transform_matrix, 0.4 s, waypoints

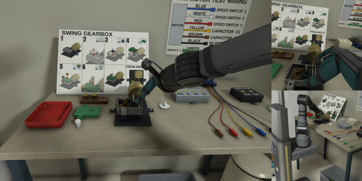R 423 262 950, 23 59 -78, 95 -32 4, 45, tips 13 0 105, 12 79 105, 5 36 63. Base. Camera -33 319 1179, 90 -8 -42, -7 -100 4
matrix: 0.230 0.946 0.229 0.423 0.744 -0.323 0.585 0.262 0.628 0.035 -0.778 0.950; gripper: 0.045; thumb: 0.013 0.000 0.105; index: 0.012 0.079 0.105; middle: 0.005 0.036 0.063
base: 0.000 0.000 0.000

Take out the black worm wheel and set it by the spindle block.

matrix: 0.233 0.945 0.229 0.423 0.745 -0.324 0.583 0.263 0.625 0.035 -0.780 0.947; gripper: 0.037; thumb: 0.013 0.007 0.105; index: 0.013 0.071 0.105; middle: 0.005 0.036 0.062
